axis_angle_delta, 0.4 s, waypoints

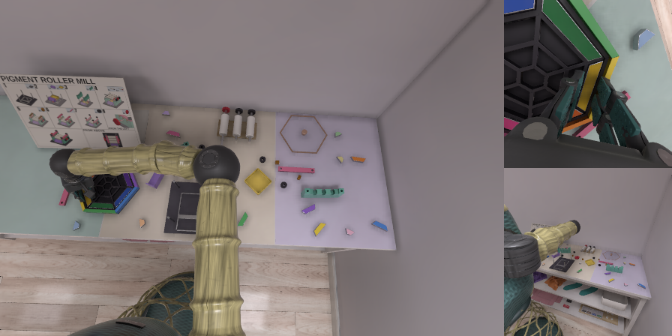R 505 403 38, -19 23 -96, -60 75 29, 24. Base. Camera 367 -207 1000, 36 2 -93, 19 -98 5

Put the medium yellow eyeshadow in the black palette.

position: 0.6 -2.9 6.0; rotation: -0.19 -0.13 -0.97 4.8; gripper: 3.3
base: 0.0 0.0 0.0
